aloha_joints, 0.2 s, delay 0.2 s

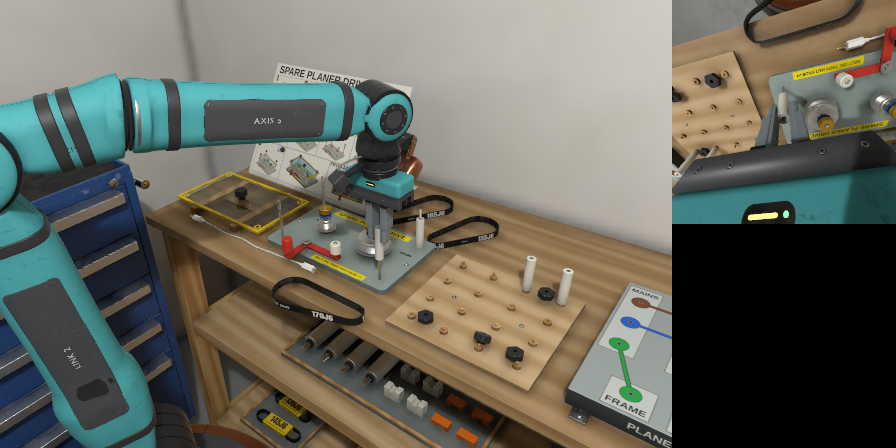R joints 36 -13 113 0 80 -23, 435 -267 113, 0 0 -100, 22 98 0, 15. Camera -297 -589 612, 75 42 -51, 46 -89 -5
[0.621, -0.226, 1.974, 0.001, 1.392, -0.403, 0.14]

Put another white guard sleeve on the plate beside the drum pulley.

[0.621, -0.215, 2.047, 0.003, 1.308, -0.404, 0.00]
